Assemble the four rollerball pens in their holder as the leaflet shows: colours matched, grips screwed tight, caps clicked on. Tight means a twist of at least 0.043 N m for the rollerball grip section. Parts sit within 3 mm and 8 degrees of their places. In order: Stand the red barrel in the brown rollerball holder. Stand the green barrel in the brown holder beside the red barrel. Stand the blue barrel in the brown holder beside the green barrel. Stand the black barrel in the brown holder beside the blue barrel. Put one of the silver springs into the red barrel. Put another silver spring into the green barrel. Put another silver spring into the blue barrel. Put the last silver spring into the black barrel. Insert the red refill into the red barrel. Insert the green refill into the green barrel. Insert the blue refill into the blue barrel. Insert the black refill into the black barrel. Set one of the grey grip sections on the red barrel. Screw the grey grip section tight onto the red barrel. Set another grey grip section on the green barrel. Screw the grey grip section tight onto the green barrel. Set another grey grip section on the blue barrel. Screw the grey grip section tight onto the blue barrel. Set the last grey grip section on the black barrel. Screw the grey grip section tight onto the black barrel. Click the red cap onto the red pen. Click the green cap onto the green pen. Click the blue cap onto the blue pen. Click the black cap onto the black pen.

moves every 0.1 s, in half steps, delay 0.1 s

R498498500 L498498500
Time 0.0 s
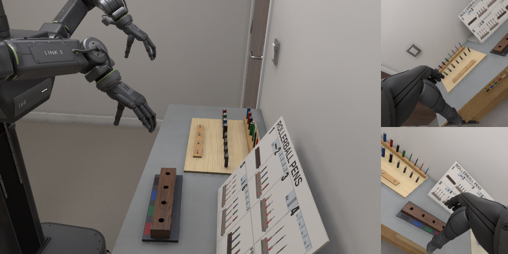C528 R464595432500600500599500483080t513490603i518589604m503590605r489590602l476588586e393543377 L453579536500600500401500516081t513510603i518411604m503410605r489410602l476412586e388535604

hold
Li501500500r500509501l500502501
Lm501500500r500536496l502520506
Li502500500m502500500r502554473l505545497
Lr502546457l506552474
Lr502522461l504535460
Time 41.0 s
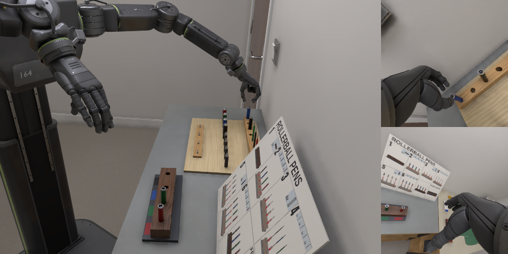C528 R451569386500600500581500442080t513490603i518589604m503590605r489590602l476588586e363516367 L562626550499600500400499508024t512479604i520442605m505443605r491466555l482467550e474549571

L500514502
L498506500
hold
hold
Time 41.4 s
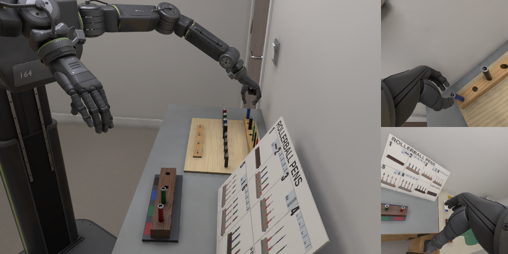C528 R451569386500600500581500442080t513490603i518589604m503590605r489590602l476588586e363516367 L563628550500600500400500508024t512479604i520442605m505443605r491466555l482467550e475550570

hold
hold
hold
L494496496
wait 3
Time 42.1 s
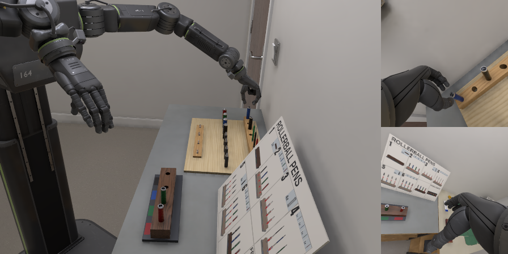C528 R451569386500600500581500442080t513490603i518589604m503590605r489590602l476588586e363516367 L562628550500600500400500508024t512479604i520442605m505443605r491466555l482467550e474550570

hold
L496510498
L496522498
L496536498
L496542498
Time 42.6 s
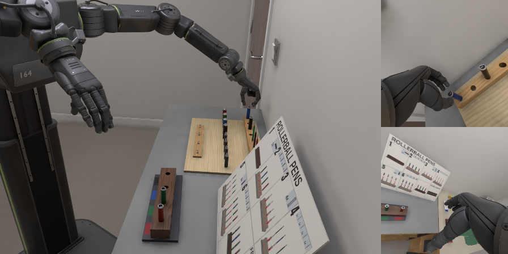C528 R451569386500600500581500442080t513490603i518589604m503590605r489590602l476588586e363516367 L562631550500600500400500508024t512479604i520442605m505443605r491466555l482467550e475551569

L496536500
L496526500
L498512500
hold
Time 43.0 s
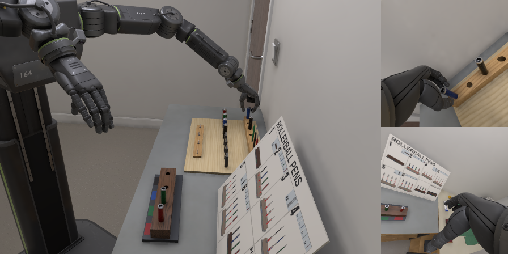C528 R451569386500600500581500442080t513490603i518589604m503590605r489590602l476588586e363516367 L562637550500600500400500508024t512479604i520442605m505443605r491466555l482467550e477553567

hold
Lt501497500i500502500m500503500
Lt501495500i500505500m500505500
Lm500505500
Lt500496500i500505500m500505500
